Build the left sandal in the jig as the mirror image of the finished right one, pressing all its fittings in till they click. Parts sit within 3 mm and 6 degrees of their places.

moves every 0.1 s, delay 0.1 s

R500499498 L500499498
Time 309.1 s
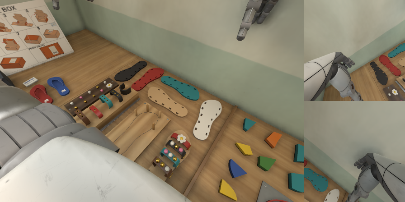C552 R559536341500600500560500580103t509490633i525612635m507613635r489613631e611503267 L434534387500600500440500420103t509510633i525388635m506387635r489387631e373544323 E536551

R500497498 L500497498
R500491498e499493501 L500491498e500491500
R501483499e499485501 L500483498e500483500
R501476498e499479501 L501476498e501477501
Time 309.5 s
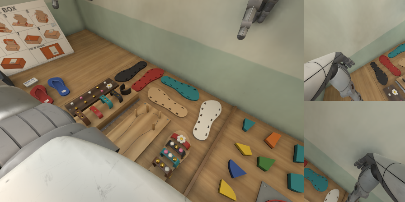C552 R559535341500600500560500580103t509490633i525612635m507613635r489613631e611502267 L434533387500600500440500420103t509510633i525388635m506387635r489387631e373543323 E536551

R500474498e498478501 L501473498e502475502
R500476498e498479501 L500475498e501477501
R500479499e499481502 L500478499e500480500
R500479499e499480502 L500478499e500479500
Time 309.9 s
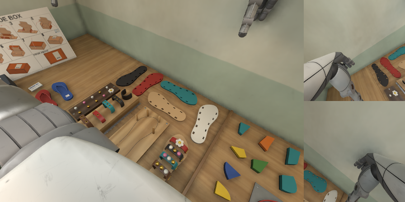C552 R559534341500600500560500580103t509490633i525612635m507613635r489613631e610502267 L434532387500600500440500420103t509510633i525388635m506387635r489387631e374542324 E536551

R500479498e500480502 L501479498e500479500
R501478498e500479501 L500478498e500479500
R501477498e499479501 L500477498e500478500
R500479498e499480501 L500478498e500479500
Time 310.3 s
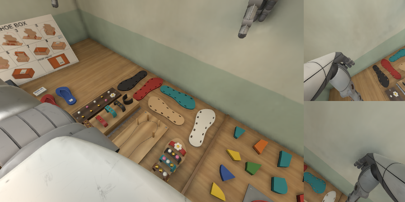C552 R559534341500600500560500580103t509490633i525612635m507613635r489613631e610502267 L434532387500600500440500420103t509510633i525388635m506387635r489387631e374543324 E536551

R500484498e500483502 L501484498e499482499
Re501490502 L501491498e499489499
L500497498
hold
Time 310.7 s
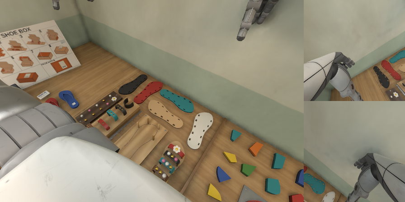C551 R559536341500600500560500580103t509490633i525612635m507613635r489613631e611503267 L434534387500600500440500420103t509510633i525388635m506387635r489387631e373544323 E536551

R500498498
hold
R500498498
B496502498
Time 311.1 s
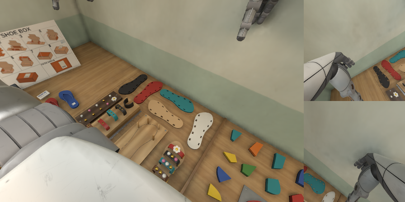C552 R559536341500600500560500580103t509490633i525612635m507613635r489613631e611502267 L434534387500600500440500420103t509510633i525388635m506387635r489387631e373544323 E536551

B487507493
B476514486
B466520480
B457525475
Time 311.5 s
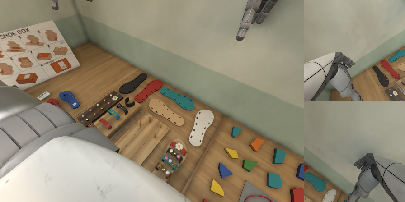C552 R558536341500600499560501580103t509490633i525612635m507613635r489613631e609502266 L433534387500600500440500420103t509510633i525388635m506387635r489387631e372544322 E536551

B450529471
B446532468
B444534467
B443534467
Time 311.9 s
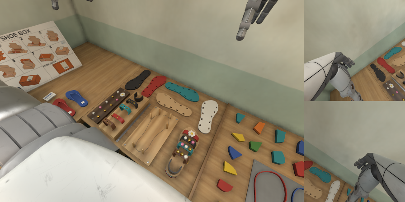C551 R559536341500600500560500580103t509490633i525612635m507613635r489613631e610502267 L434534387500600500440500420103t509510633i525388635m506387635r489387631e373544323 E536551

B444533468
B449530470
B455527473
B462522478
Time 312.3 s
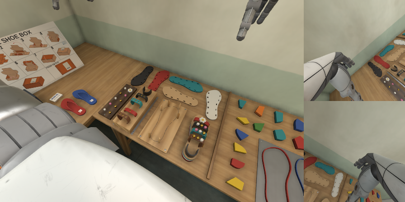C551 R559535341500600500560500580103t509490633i525612635m507613635r489613631e612503268 L434534387500600500440500420103t509510633i525388635m506387635r489387631e374544324 E536551

B472516484
B483509490
B493504496
hold
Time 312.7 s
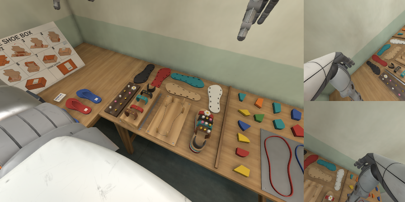C551 R560536341500600500560500580103t509490633i525612635m507613635r489613631e612503267 L435534387500600500440500420103t509510633i525388635m506387635r489387631e374544324 E536551

hold
hold
hold
hold
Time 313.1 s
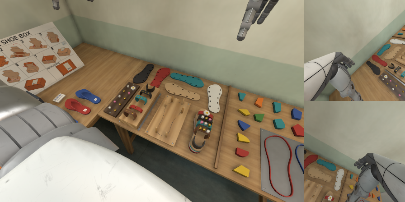C552 R559536341500600500560500580103t509490633i525612635m507613635r489613631e611502267 L434534387500600500440500420103t509510633i525388635m506387635r489387631e373544323 E536551

hold
hold
hold
R500499498 E491500
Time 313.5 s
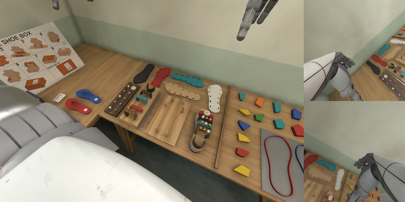C552 R559536341500600500560500580103t509490633i525612635m507613635r489613631e611502267 L434534387500600500440500420103t509510633i525388635m506387635r489387631e373544323 E536551

E472500
E453501
E449501
hold
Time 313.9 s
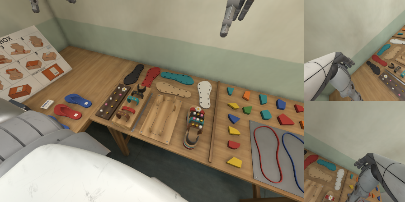C552 R542536349500600500548500588103t509490633i525612635m507613635r489613631e605502283 L412534376500600500452500412103t509510633i525388635m506387635r489387631e361544304 E528552

hold
hold
hold
hold
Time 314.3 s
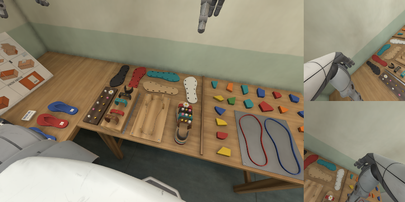C552 R535536351500600500542500591103t509490633i525612635m507613635r489613631e601502290 L403534370500600500458500409103t509510633i525388635m506387635r489387631e357544295 E524552

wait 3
L501500499
L501503500499498499500
L502507502497496498500e501502503
L503510505496495497500e502505506
L504514508495494497500e503508509
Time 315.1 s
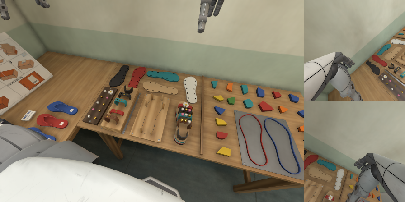C552 R535535351500600500542500591103t509490633i525612635m507613635r489613631e601502290 L404536371502600497461498408103t509510633i525388635m506387635r489387631e357545296 E524552

L505518509494492496500e503509509
L508521511493491495500e504510511
L510524512492490495500e504509510
L512527514492488495500e506510514
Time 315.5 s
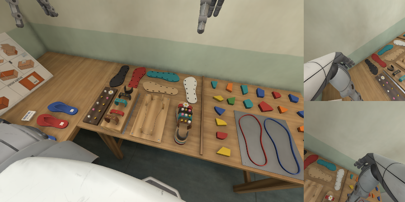C552 R535536351500600500542500591103t509490633i525612635m507613635r489613631e601503290 L406545376509599488472491404103t509510633i525388635m506387635r489387631e359549300 E524552

L514530515491487496500e507511516
Re498500502 L517532517490486496500e509512518
L520535517490485496500e511512521
L523536517490485497500e511513520
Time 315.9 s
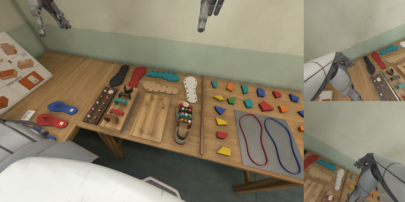C552 R535535351500600500542500591103t509490633i525612635m507613635r489613631e601502290 L413558383519595476490477403103t509510633i525388635m506387635r489387631e363553307 E524552

L526538517490485498500e513512522
L529538517490484499500e515510524
L531537516490483501500e518509527
L533537514491483502500e519508527
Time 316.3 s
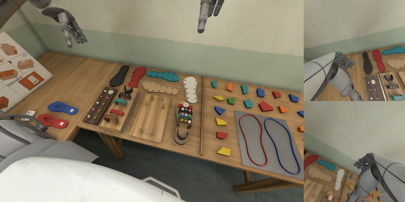C552 R535536351500600500542500591103t509490633i525612635m507613635r489613631e601502290 L424574390527590466511462408103t509510633i525388635m506387635r489387631e369557317 E524552

L534536513493484503500e521506528
L534534512494484505500e521504526
L532532511495484507500e523500527
L531530510497484508500e523496526
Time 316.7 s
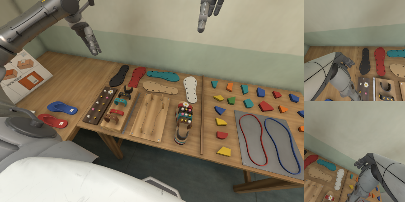C552 R535536351500600500542500591103t509490633i525612635m507613635r489613631e601502290 L438590396530588462535453419103t509510633i525388635m506387635r489387631e378558328 E524552

L529529509499485509500e524497525
L526525508501486509500e523494523
L522521507502486510500e524493522
L518518507504486510500e524492521
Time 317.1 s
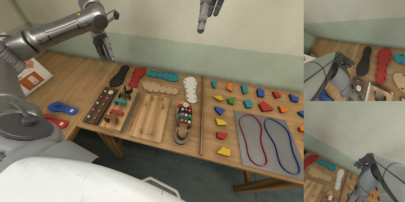C552 R535536351500600500542500591103t509490633i525612635m507613635r489613631e601502290 L450602400526591467557458430103t509510633i525388635m506387635r489387631e387555338 E524552

L515515507505488510500e523489519
L512513507506489510500e522486518
L508508507507489510500e520486515
L505506507508490510500e519488514
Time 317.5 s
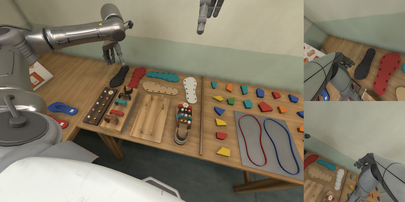C552 R535535351500600500542500591103t509490633i525612635m507613635r489613631e600502290 L455608404517596478575473439103t509510633i525388635m506387635r489387631e395549344 E524552

L503503507508491509500e517486511
Re500503501 L501502506508492508500e516488510
L500500505508493507500e514490508
L499498505507495506500e511490506
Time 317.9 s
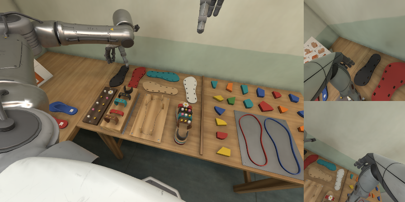C552 R535536351500600500542500591103t509490633i525612635m507613635r489613631e600502290 L455610408507599491584489448103t509510633i525388635m506387635r489387631e401544348 E524552

L499498504506496505500e511493506
L499498503505497504500e510493505
L499498502503497502500
L499498500502498501500
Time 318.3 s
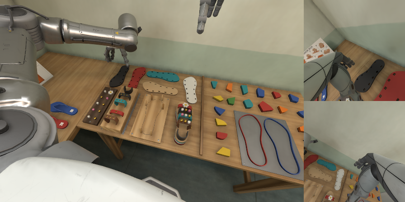C552 R535536351500600500542500591103t509490633i525612635m507613635r489613631e600502290 L455610411501600499588499452103t509510633i525388635m506387635r489387631e404540349 E524552

hold
hold
hold
hold
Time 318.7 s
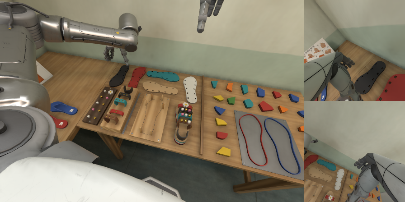C552 R534535351500600500542500591103t509490633i525612635m507613635r489613631e600502290 L454610411500600500588500453103t509510633i525388635m506387635r489387631e404540349 E524552

L501498498
L501497497
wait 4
Lr500507501
Lr499535497
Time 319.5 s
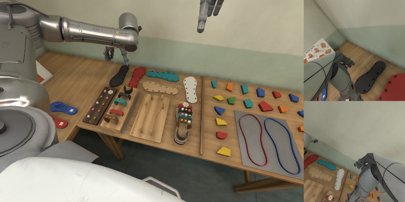C552 R535535351500600500542500591103t509490633i525612635m507613635r489613631e600502290 L454609411500600500588500453103t509510633i525388635m506387635r489387631e404540349 E524552

Li501500500r500565471
Lr500558448
Lr503532446
Lr501507467
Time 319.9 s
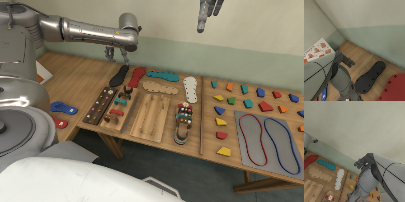C552 R534535351500600500542500591103t509490633i525612635m507613635r489613631e600502290 L454609411500600500588500453103t509510633i526388635m506387635r489455593e404540349 E524552

hold
hold
L497506503500497501500t501495501i500504501m500503500
L494514509500494501500t501493501i500506501m500505500
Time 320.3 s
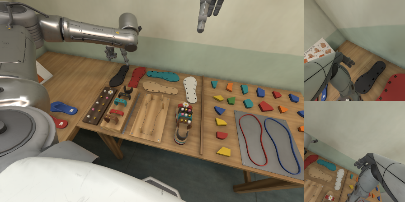C552 R534535351500600500542500591103t509490633i525612635m507613635r489613631e600502290 L454609411500600500588500453103t509510633i526388635m506387635r489457572e405541350 E524552

L490525516501490501500m500505500
L487532520501488501500t501496500i500504500m500505500
L488537517501489502500t501497500i500503500m500505500e520522510
L491538512501491501500i500503500
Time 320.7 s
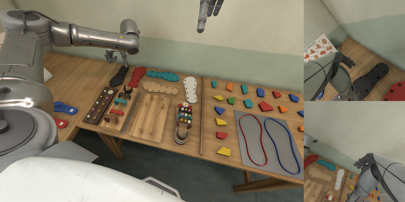C552 R534535351500600500542500591103t509490633i525612635m507613635r489613631e600502290 L449621418499600500594501467091t510502634i526395636m506394635r489457572e411548353 E524552

L495532506501495501500t500489501i500504500m500506500r500500498
L498523502t500500499i500499500m500501500r500500499
L499512499501499500500t500497500i499500500m500502500
Lt499505499i500499499m500498500r500500501
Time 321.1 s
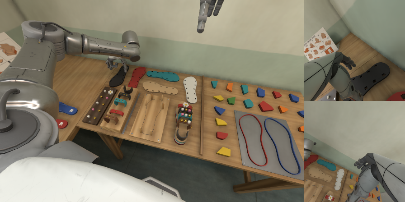C552 R534536351500600500542500591103t509490633i525612635m507613635r489613631e600502289 L448634421497600500596502473083t511497634i526397636m506398635r489457571e414555354 E524552

hold
hold
L501506499t501496500i500502500m500504500
L501513499t501495500i500505500m500505500
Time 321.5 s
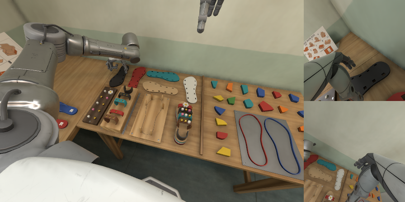C552 R534535351500600500542500591103t509490633i525612635m507613635r489613631e600502289 L447634421498600501596502474086t510500634i526397635m506397635r489457571e414555354 E524552

L501517499t501495500i500506500m500505500
L501517499t501495500i500506500m500505500
L500514498t501495500i500506500m500505500
L500511498t501495500i500506500m500505500
